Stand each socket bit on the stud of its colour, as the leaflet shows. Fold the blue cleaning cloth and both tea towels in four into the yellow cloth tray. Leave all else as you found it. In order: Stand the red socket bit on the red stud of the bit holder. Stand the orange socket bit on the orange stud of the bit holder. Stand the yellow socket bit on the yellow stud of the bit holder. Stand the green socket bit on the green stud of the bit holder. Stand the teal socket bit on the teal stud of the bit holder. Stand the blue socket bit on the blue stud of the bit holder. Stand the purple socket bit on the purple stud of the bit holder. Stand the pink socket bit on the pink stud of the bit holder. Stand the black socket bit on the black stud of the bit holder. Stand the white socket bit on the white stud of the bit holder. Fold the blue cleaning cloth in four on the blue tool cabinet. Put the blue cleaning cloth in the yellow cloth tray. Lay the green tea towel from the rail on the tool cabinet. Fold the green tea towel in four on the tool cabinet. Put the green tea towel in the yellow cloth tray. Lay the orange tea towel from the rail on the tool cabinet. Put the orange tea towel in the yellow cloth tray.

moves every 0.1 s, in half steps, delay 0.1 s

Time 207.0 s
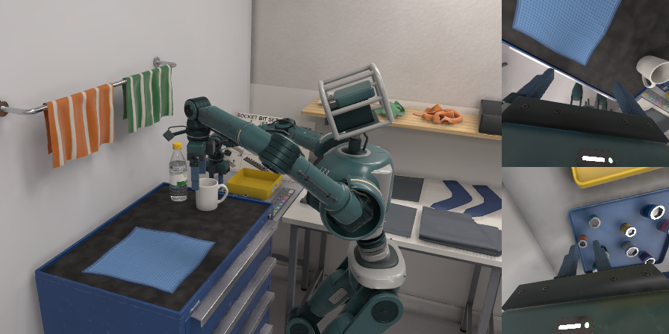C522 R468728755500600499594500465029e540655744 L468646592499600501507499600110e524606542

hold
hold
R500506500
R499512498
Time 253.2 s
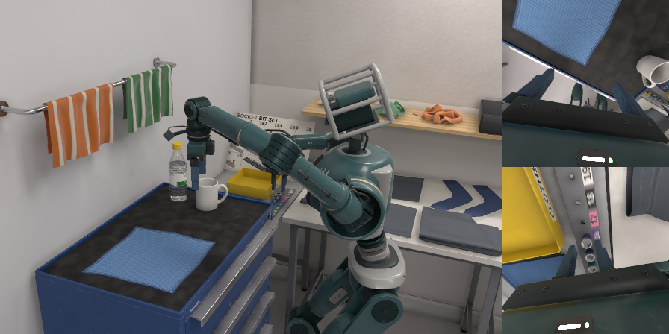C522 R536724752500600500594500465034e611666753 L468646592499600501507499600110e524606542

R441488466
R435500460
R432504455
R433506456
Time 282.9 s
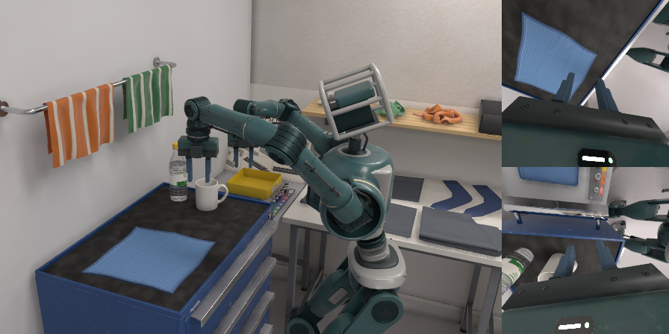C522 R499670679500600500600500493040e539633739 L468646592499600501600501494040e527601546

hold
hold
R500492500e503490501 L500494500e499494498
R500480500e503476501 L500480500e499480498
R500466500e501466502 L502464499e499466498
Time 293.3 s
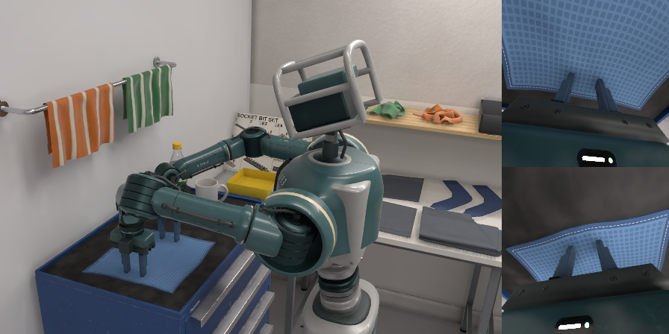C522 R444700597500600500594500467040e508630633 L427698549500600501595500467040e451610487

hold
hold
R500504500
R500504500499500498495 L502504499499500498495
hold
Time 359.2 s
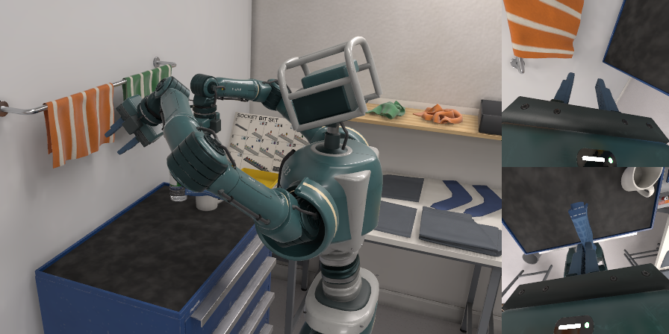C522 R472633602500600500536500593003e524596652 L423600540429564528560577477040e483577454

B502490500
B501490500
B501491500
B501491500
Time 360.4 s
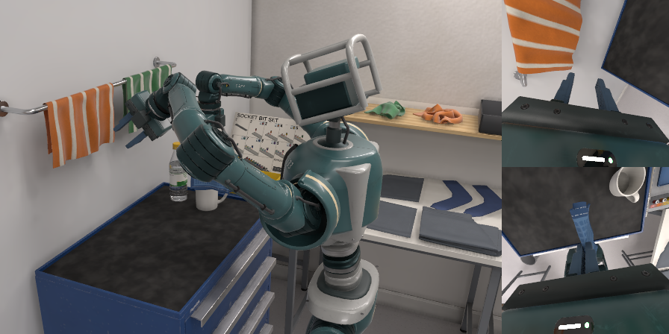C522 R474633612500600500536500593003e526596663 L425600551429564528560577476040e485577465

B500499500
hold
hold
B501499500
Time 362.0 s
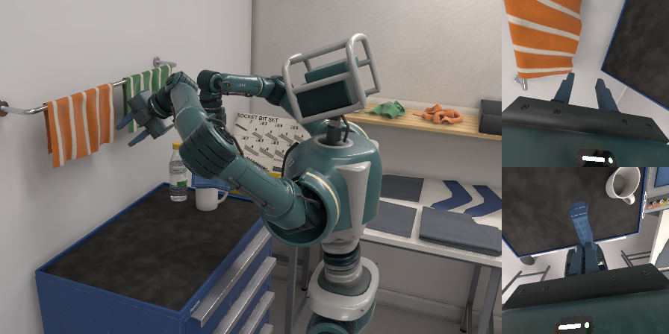C522 R475633616500600500536500593003e527596666 L426600555429564528560577477040e486577468

B501495500
B501495501
B501495500
B501495499
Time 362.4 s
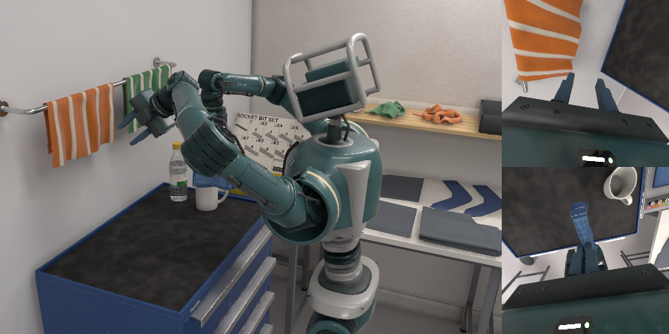C522 R476633618500600500536500593003e528596668 L427600556429564528560577476040e487577470

B501495499
B502494499
B500503500
B499511500
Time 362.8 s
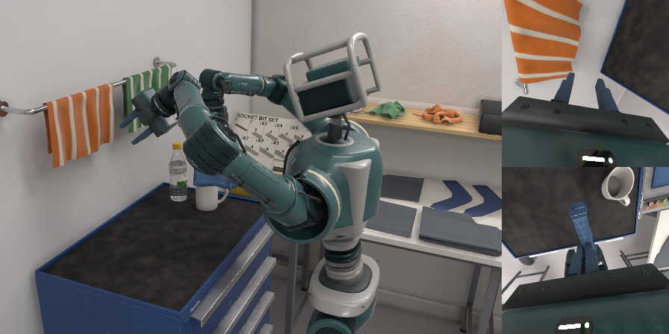C522 R476633620500600500536500593003e528596670 L427600558429564528560577477040e488577472

B498513501
hold
hold
hold
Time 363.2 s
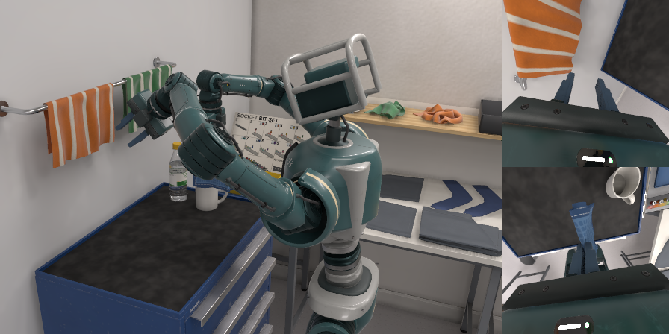C522 R475633615501600501536499593003e527596666 L426600553429564528560577477040e486577468

hold
hold
hold
hold
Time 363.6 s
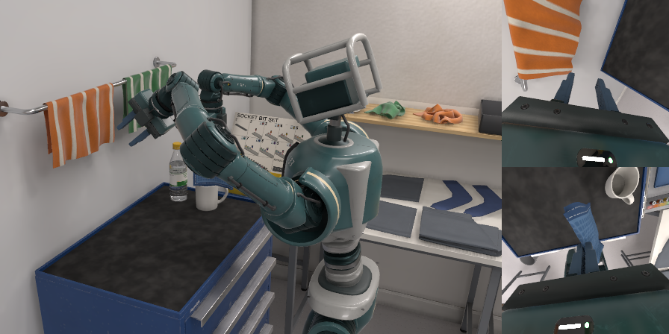C522 R475633616500600500536500593003e527596667 L426600555429564528560577477040e487577469

hold
hold
hold
hold
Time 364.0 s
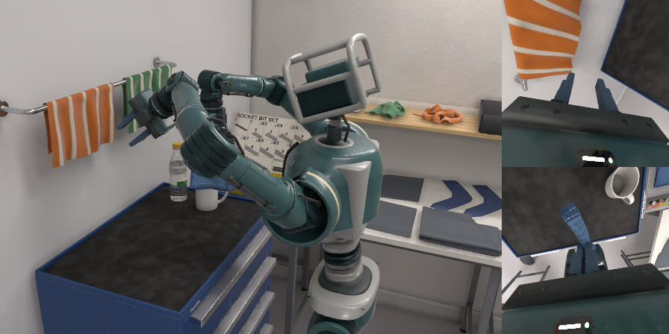C522 R475633616500600500536500593003e527596667 L426600555429564528560577477040e487577469

hold
hold
hold
hold
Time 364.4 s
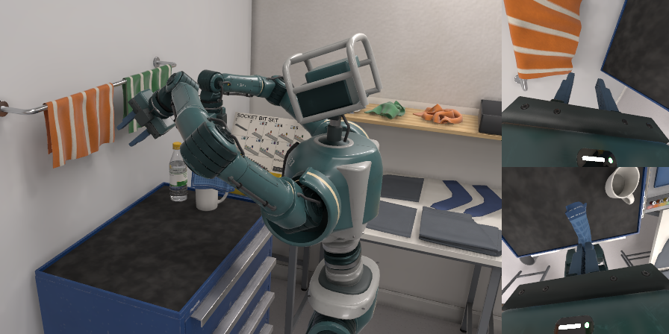C522 R475633616500600500536500593003e527596667 L426600555429564528560577477040e487577469

hold
hold
hold
hold
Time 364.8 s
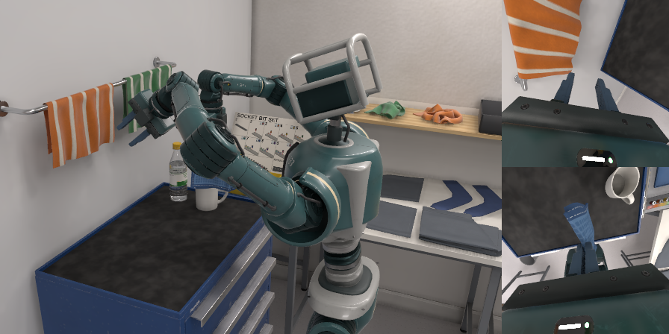C522 R475633616500600500536500593003e527596667 L426600555429564528560577477040e487577469

hold
hold
hold
hold
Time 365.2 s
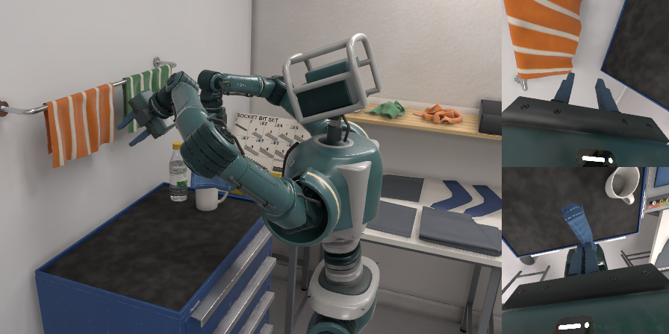C522 R475633616500600500536500593003e527596667 L426600555429564528560577477040e487577469

hold
hold
hold
hold
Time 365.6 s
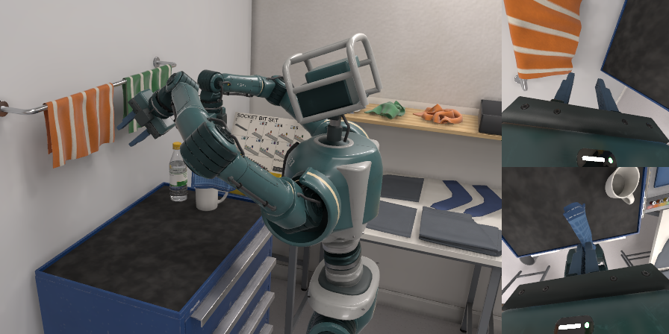C522 R475633616500600500536500593003e527596667 L426600555429564528560577477040e487577469

hold
hold
hold
hold
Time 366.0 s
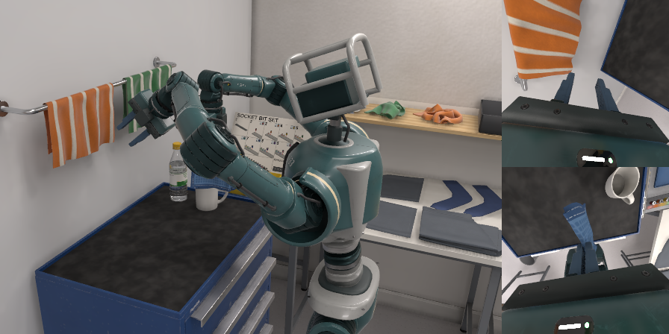C522 R475633616500600500536500593003e527596667 L426600555429564528560577477040e487577469

hold
hold
hold
hold
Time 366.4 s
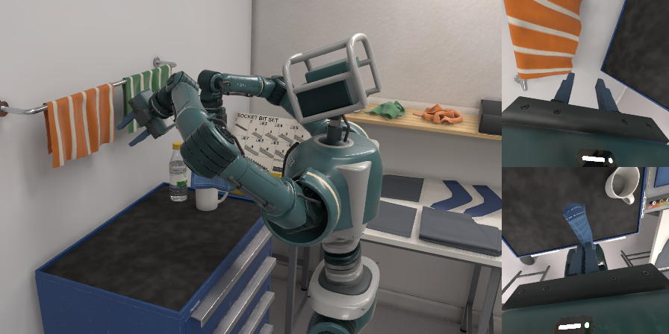C522 R475633616500600500536500593003e527596667 L426600555429564528560577477040e487577469

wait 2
B499497501
B498493504
B498489507
B497485509
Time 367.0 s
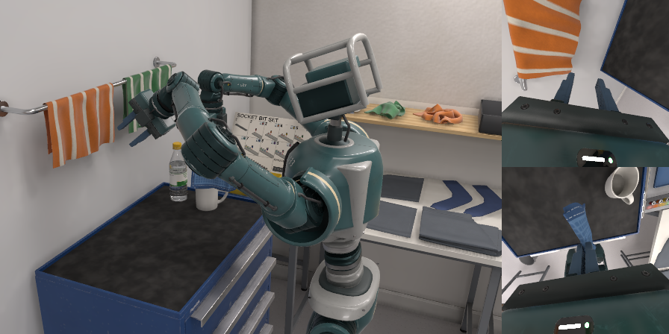C522 R476633617501600500536499593003e528596668 L427600555429564527560577477040e488577469

B496481511
B495478514
B494474516
B494471517
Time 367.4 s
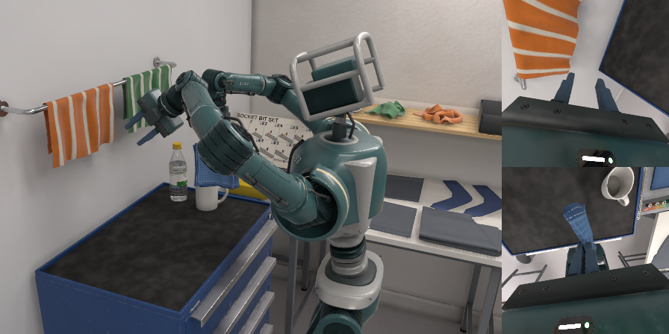C522 R478633620500600500533499595003e528596673 L432600557428564525561577479040e495577473

B493468518
B493466520
B492465521
B492464522
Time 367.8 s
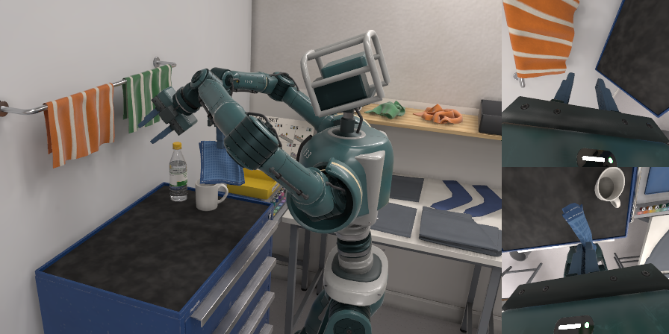C522 R482633627500600500527499596003e529596683 L440600562426564521562577482040e508577482

B492463523
B492463523
B492463522
B493464521
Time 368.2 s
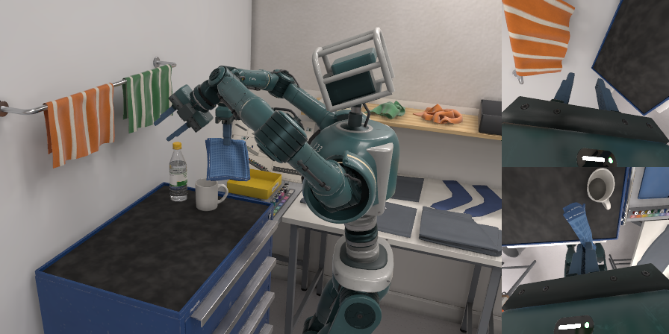C522 R487633635500600500520499598003e530596694 L449600567425564516563577487040e522577492

B493465521
B493467520
B493469518
B494472517
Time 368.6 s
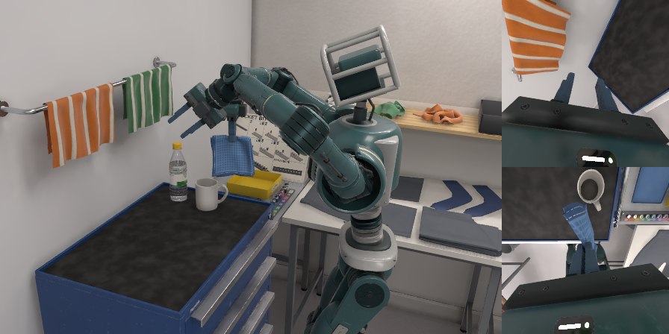C522 R490633644500600500514500599003e529596705 L457600573424564511564577491040e535577503

B495475515
B495479513
B496482510
B497486508
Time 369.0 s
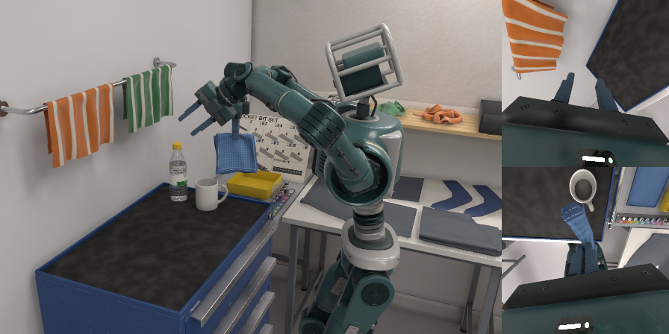C522 R492633650500600500509500600003e529596713 L462600577424564507564577494040e544577511

B498490506
B498495504
hold
hold
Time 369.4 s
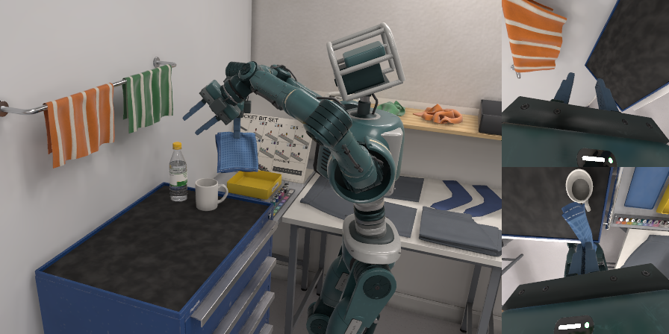C522 R493633652500600500507500600003e528596716 L465600579424564506564577495040e547577514

hold
hold
hold
hold
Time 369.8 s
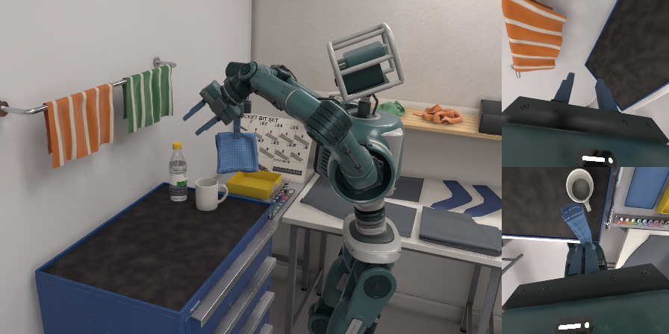C522 R493633652500600500508500600003e528596716 L465600579424564506564577495040e548577514

hold
hold
R502504517500502500500
R505508534
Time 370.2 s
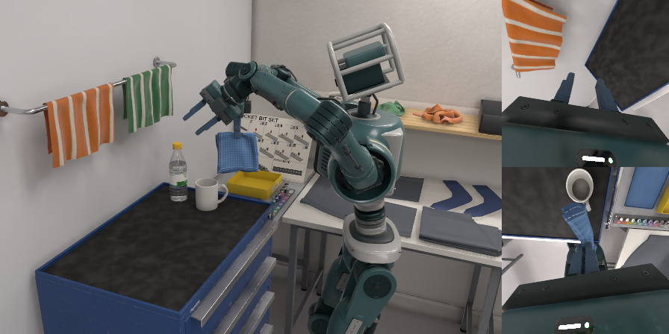C522 R493633652500600500507500600003e528596716 L465600579424564506564577495040e548577514

R508514553500504500500
R511516567500506500500
R512518573500506500500
R512518573500506500500
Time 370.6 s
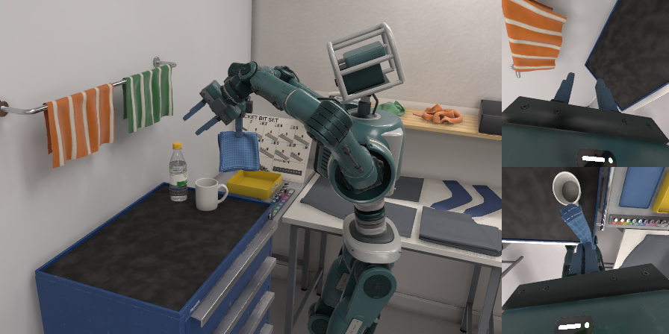C522 R495635663500600500511500599003e533599725 L465600579424564506564577495040e548577514

R512518573500508500500
R512518573500508500500
R512518573500506500500
R512518573502506499500
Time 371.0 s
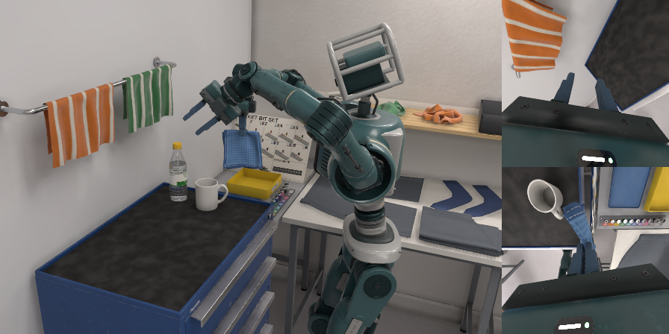C522 R498640679500600500517500599003e542604737 L465600579424564506564577495040e548577514

R512518573502506499500
R512518573500508500500e550516534
R512518573500508500500
R511516571500506500500
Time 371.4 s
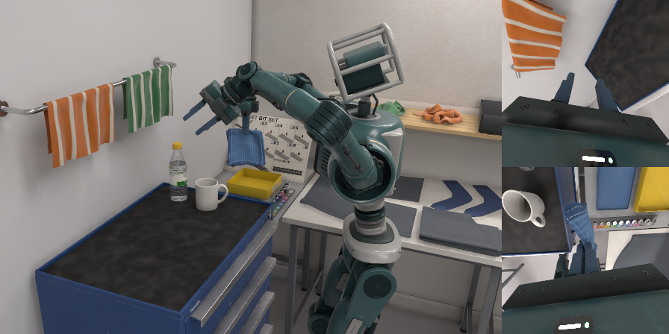C522 R501644696500600500522500598003e553609745 L465600579424564506564577495040e548577514

R510518574500506500500
R510518574500508500500
R512518573500508500500
R512518573500506500500
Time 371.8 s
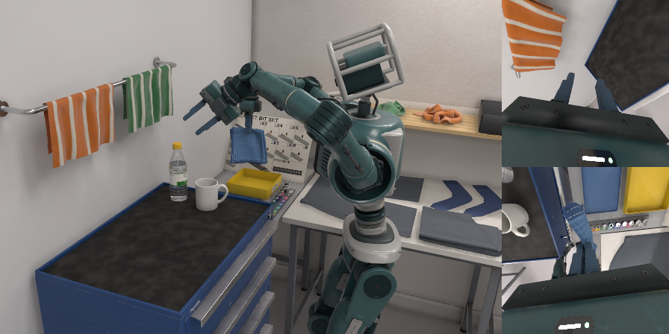C522 R503648712500600500527500596003e563614751 L465600579424564506564577495040e548577514

R509518572500506500500
R509518572500508500500
R512518573503508501500
R512520573503506501500
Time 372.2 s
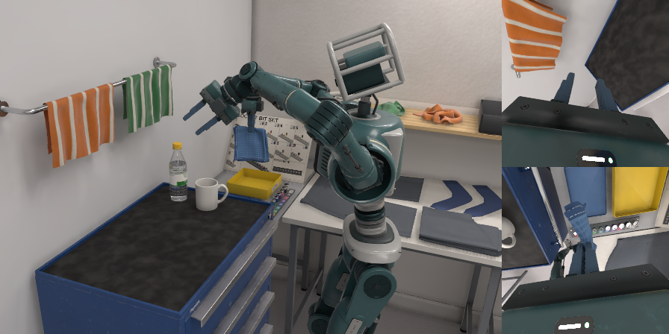C522 R506652728500600499532501595003e572618754 L465600579424564506564577495040e548577514

R510524569500506500500
R511530567
R512536564
R512538564
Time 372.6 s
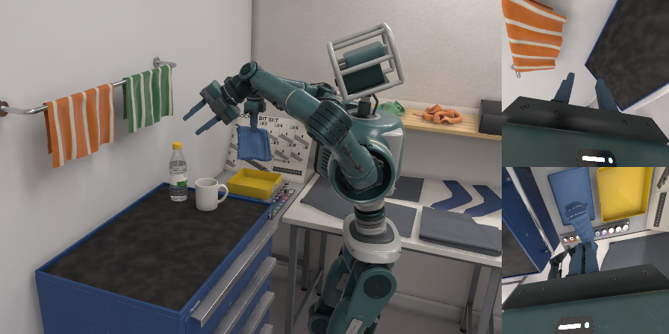C522 R508657744500600500536500593003e579622756 L465600579424564506564577495040e548577514

R512540564
R511540562
R511542562
R511542562
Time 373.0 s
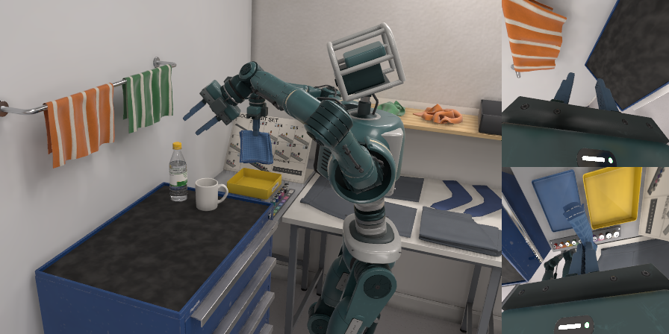C522 R511666758500600500536500593003e584624756 L465600579424564506564577495040e548577514

R511540562
R511542562
R511542562
R511542562
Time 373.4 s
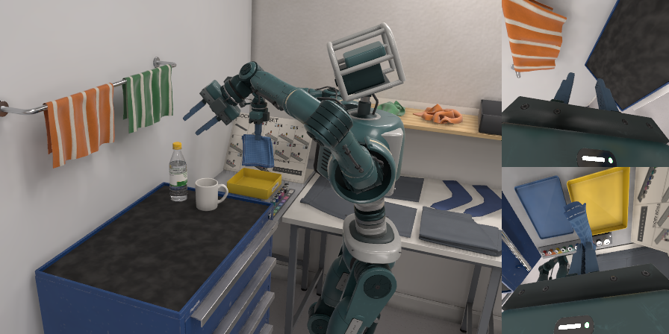C522 R513676772500600500536500593003e586626756 L465600579424564506564577495040e548577514

R511540562
R509540563
R511542562
R511540558
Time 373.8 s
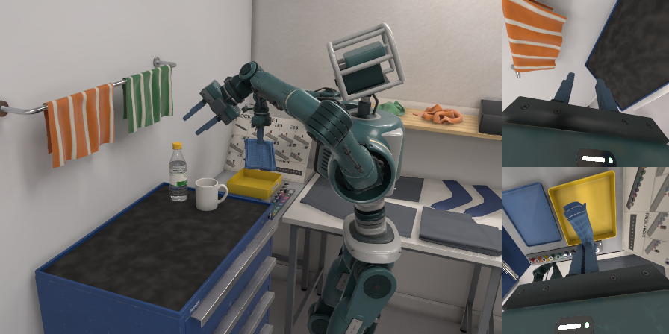C522 R516685786500600500536500593003e584626756 L465600579424564506564577495040e548577514

R508532548e481498499
R505522534e484496500
R503512519
hold
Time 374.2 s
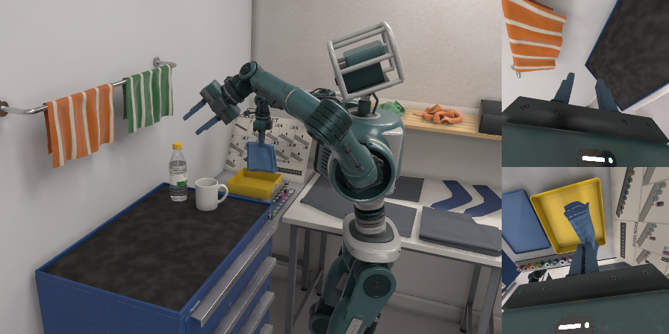C522 R518692797500600500536500593003e580626756 L465600579424564506564577495040e547577514

hold
hold
hold
hold
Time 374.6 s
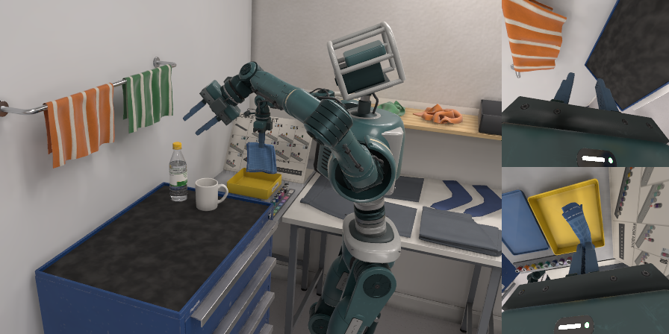C522 R518693797500600500536500593003e579627756 L465600579424564506564577495040e547577514

hold
hold
hold
hold
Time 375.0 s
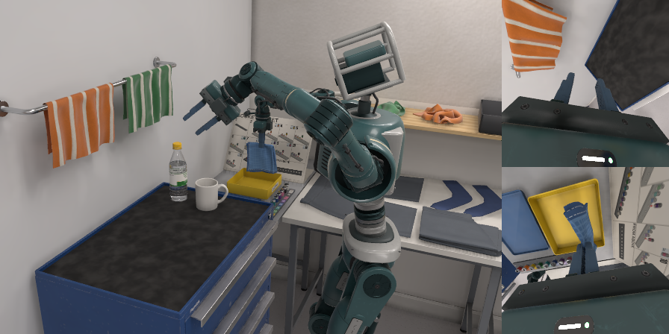C522 R518693797500600500536500593003e579627756 L465600579424564506564577495040e547577514

hold
hold
hold
hold
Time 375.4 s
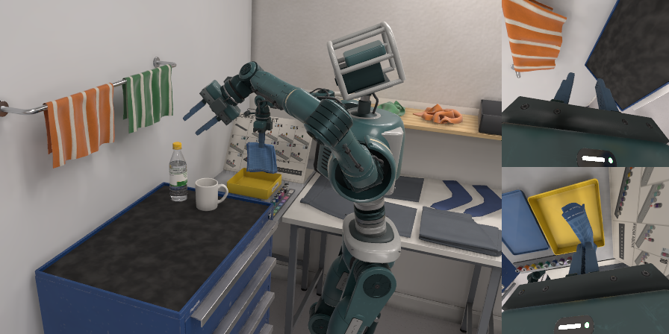C522 R518693797500600500536500593003e579627756 L465600579424564506564577495040e547577514

hold
hold
hold
hold
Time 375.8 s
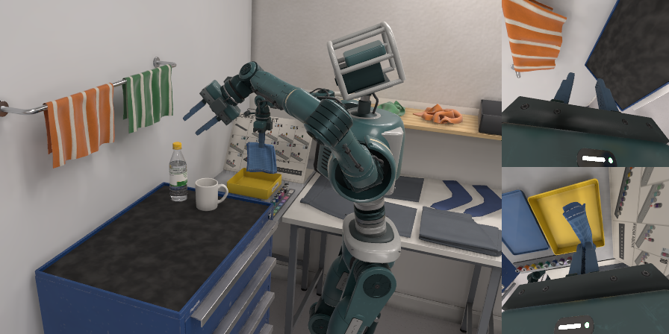C522 R518693797500600500536500593003e579627756 L465600579424564506564577495040e547577514

hold
hold
hold
hold
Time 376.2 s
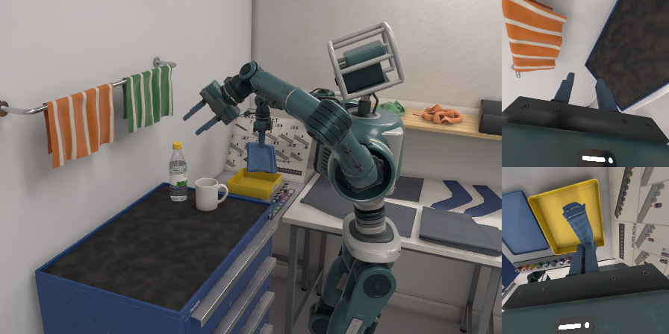C522 R518693797500600500536500593003e579627756 L465600579424564506564577495040e547577514

hold
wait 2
R499506503498502501500
R498512505
R500518509500502500500
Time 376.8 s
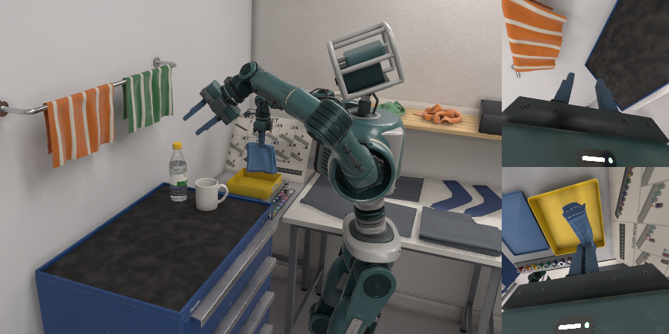C522 R518693798500600499536501593003e579627756 L465600579424564506564577495040e547577514

R500522509
R499524510501502502500
R499524510
R499524512500502500500
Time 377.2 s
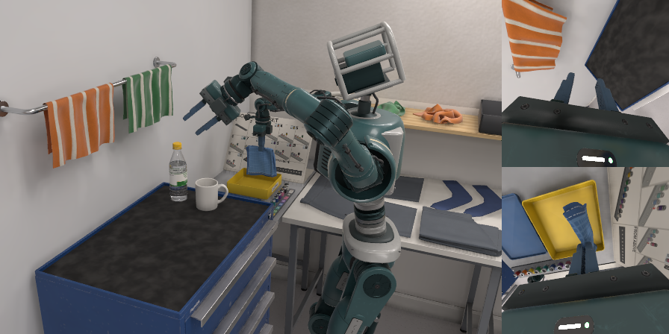C522 R518698800499600500538500593003e577628755 L465600579424564506564577495040e547577514

R499524512
R499526510500502500500
R499524510
R499524507
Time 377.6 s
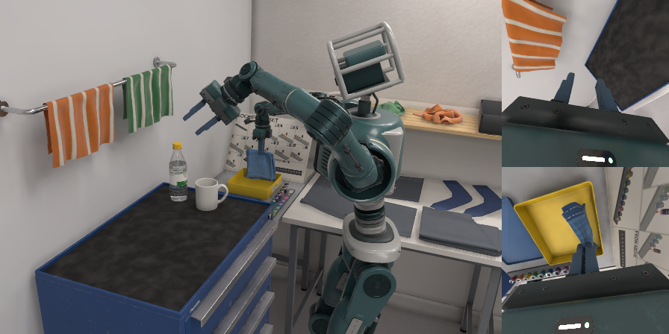C522 R518704802500600500539500592003e573630755 L465600579424564506564577495040e547577514

R498524505501502502500
R496524497
R495522491
R495518487
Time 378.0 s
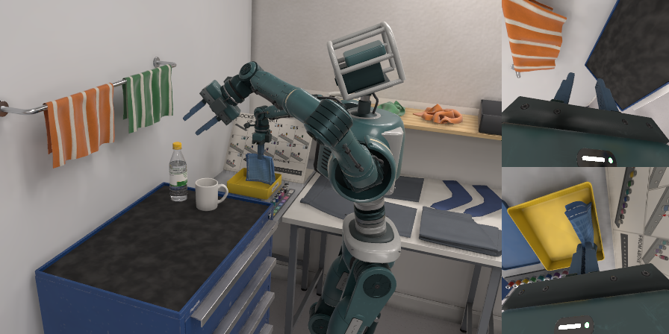C522 R517709802499600500539500592003e570632754 L465600579424564506564577495040e547577514

R493514483
R491512480
R490510478
R490510478e501494502
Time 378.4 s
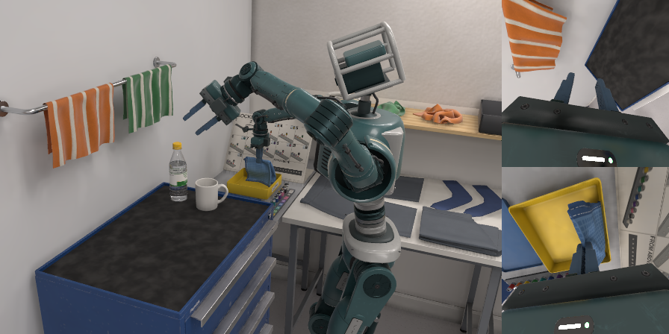C522 R515712798499600500539500592003e571632754 L465600579424564506564577495040e547577514

R490512478e498494501
R490514478
R491516480
R492516481
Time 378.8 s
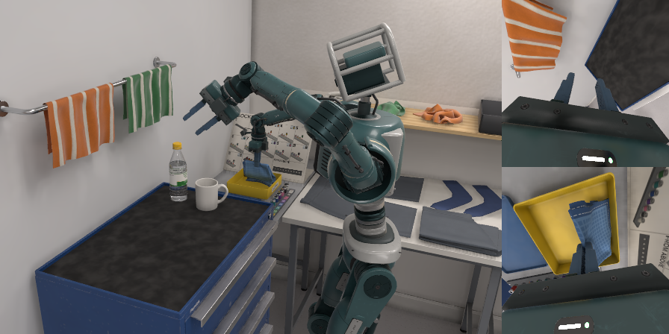C522 R513715794499600500539500592003e571632754 L465600579424564506564577495040e548577514

R492516481
R494514485
R496510488499500498500
hold
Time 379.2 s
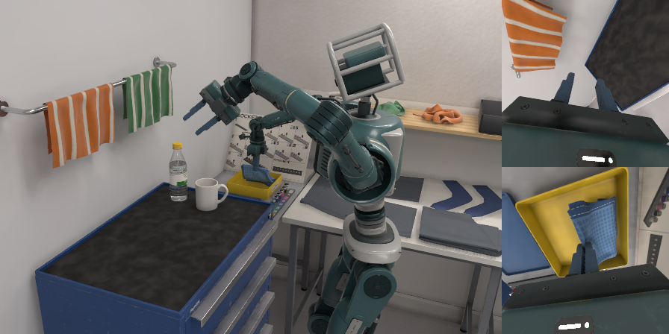C522 R512719790499600500539500592003e570632754 L465600579424564506564577495040e548577514

hold
hold
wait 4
R497502495
R494504489
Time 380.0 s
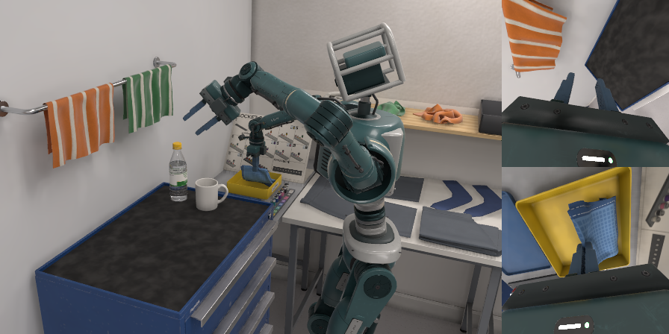C522 R512719790500600500539500592003e570633754 L465600579424564506564577495040e548577514

R493504483
R491506480
R491506480
R490508478
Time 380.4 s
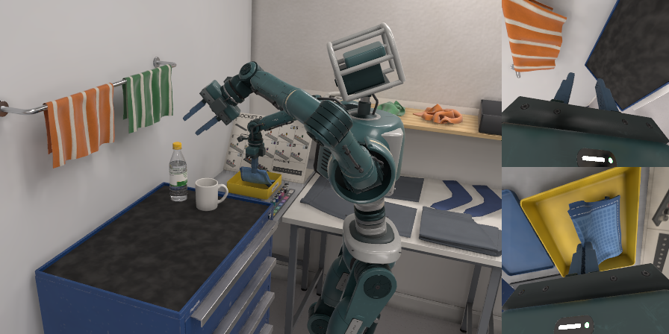C522 R510720786500600500539500592003e569633754 L465600579424564506564577495040e548577514

R490508478
R491510480
R492514481
R493516483
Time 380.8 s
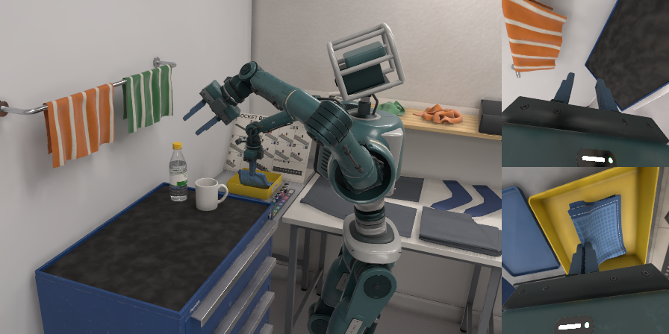C522 R508722782500600500539500592003e569633753 L465600579424564506564577495040e548577514

R494518485
R494518485
R491518484
R491518484
